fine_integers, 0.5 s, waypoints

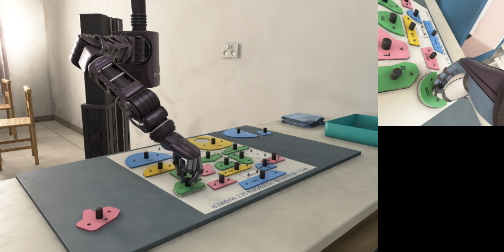R 354 -605 40, 1 -1 -100, 100 -2 1, 7, tips 12 30 105, 20 49 105, 5 50 106, -9 35 51, -18 33 46. Base. Camera 474 -1296 333, -16 96 -23, 99 17 0
35352,-60548,4034,22351,21829,23,721,1210,2997,10474,1989,4909,10536,492,5047,10574,-870,3457,5115,-1789,3347,4633,0,0,0

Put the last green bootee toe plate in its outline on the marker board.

35325,-60522,3238,22335,21881,52,0,1210,3186,10471,1988,4796,10532,492,4905,10551,-888,3476,5104,-1711,3366,4693,16,11,-1
